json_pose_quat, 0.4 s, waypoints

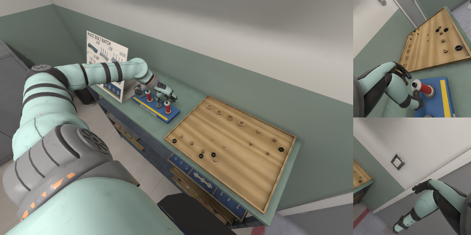R 406 -350 507, 0 0 -100, 100 0 0, 81, tips 13 -10 103, 18 89 104, 3 90 105. L 429 427 90, 0 0 -100, -61 79 0, 20, tips 14 -16 90, 14 -63 91, 5 -36 62. Base. Head 40 47. Camera 98 52 582, 45 44 -77, 64 -76 -6
{"right": {"position": [0.406, -0.350, 0.507], "rotation": [0.001, -0.707, -0.707, 0.001], "gripper": 0.081, "thumb": [0.013, -0.010, 0.103], "index": [0.018, 0.089, 0.104], "middle": [0.003, 0.090, 0.105]}, "left": {"position": [0.429, 0.427, 0.090], "rotation": [0.001, -0.324, 0.946, -0.001], "gripper": 0.020, "thumb": [0.014, -0.016, 0.090], "index": [0.014, -0.063, 0.091], "middle": [0.005, -0.036, 0.062]}, "base": [0.000, 0.000, 0.000], "head": [0.701, 0.819]}

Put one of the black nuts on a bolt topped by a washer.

{"right": {"position": [0.405, -0.351, 0.507], "rotation": [0.002, -0.707, -0.707, 0.000]}, "left": {"position": [0.399, 0.273, 0.100], "rotation": [0.000, -0.459, 0.888, 0.001], "gripper": 0.016, "thumb": [0.014, -0.021, 0.091], "index": [0.014, -0.059, 0.092]}}
